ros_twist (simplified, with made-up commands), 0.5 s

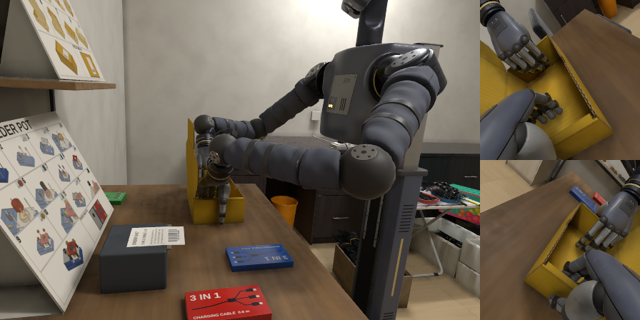R 475 -121 809, 0 -3 -100, -7 100 -2, 4, tips 17 39 123, 22 58 125, 4 57 124, -12 57 121, -27 56 109. L 485 67 800, 0 2 -100, -5 100 2, 70, tips 15 -4 124, 21 -90 125, 4 -90 125, -13 -89 121, -28 -91 108. Base. Camera 621 859 1133, -23 -95 -22, -97 22 5

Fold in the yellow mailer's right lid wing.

right_twist: {linear: {x: 0.001, y: 0.001, z: 0.089}, angular: {x: 0.00, y: 0.00, z: -0.15}}
right_gripper: {position: 0.021}
right_thumb: {thumb_x: -0.001, thumb_y: -0.052, thumb_z: 0.010}
right_index: {index_x: 0.004, index_y: 0.038, index_z: 0.006}
right_middle: {middle_x: 0.000, middle_y: 0.029, middle_z: 0.003}
right_ring: {ring_x: 0.000, ring_y: 0.023, ring_z: 0.001}
right_little: {little_x: 0.000, little_y: 0.022, little_z: 0.000}
left_twist: {linear: {x: 0.010, y: 0.001, z: -0.026}, angular: {x: -0.01, y: 0.00, z: 0.03}}
left_gripper: {position: 0.070}
left_thumb: {thumb_x: 0.000, thumb_y: 0.000, thumb_z: 0.000}
left_index: {index_x: 0.000, index_y: 0.000, index_z: 0.000}
left_middle: {middle_x: 0.000, middle_y: 0.002, middle_z: 0.001}
left_ring: {ring_x: 0.000, ring_y: 0.000, ring_z: 0.000}
left_little: {little_x: 0.000, little_y: 0.000, little_z: 0.000}
cmd_vel: {linear: {x: 0.000, y: 0.000}, angular: {z: 0.000}}
